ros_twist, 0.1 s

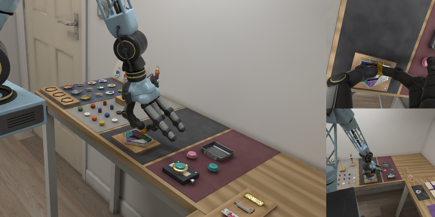R 410 -310 44, 17 -16 -97, 11 -98 18, 8, tips 0 -18 158, 30 116 164, 0 13 160, -30 118 163. Base. Camera -342 -931 539, 74 55 -39, 63 -77 9

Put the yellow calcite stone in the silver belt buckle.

twist: {linear: {x: -0.036, y: 0.006, z: -0.010}, angular: {x: 0.31, y: -0.11, z: -1.69}}
gripper: {position: 0.006}
thumb: {thumb_x: 0.000, thumb_y: 0.000, thumb_z: 0.000}
index: {index_x: 0.000, index_y: 0.000, index_z: 0.000}
middle: {middle_x: 0.000, middle_y: 0.000, middle_z: 0.000}
ring: {ring_x: 0.000, ring_y: 0.000, ring_z: 0.000}
cmd_vel: {linear: {x: 0.000, y: 0.000}, angular: {z: 0.00}}
